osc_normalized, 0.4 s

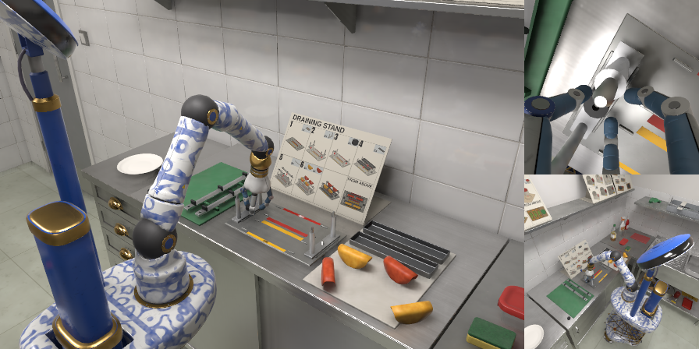R 521 95 935, 0 20 -98, 1 -98 -20, 41, tips 0 -34 148, 23 12 146, -23 12 146. Base. Camera -477 -897 1816, 64 61 -47, 67 -74 -4

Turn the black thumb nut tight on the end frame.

[-0.073, 0.244, 0.042, 0.000, 0.000, 0.000, 0.62, 0.000, -0.004, 0.004, 0.000, 0.000, 0.000, 0.000, 0.000, 0.000, 0.000, -0.002, -0.004]
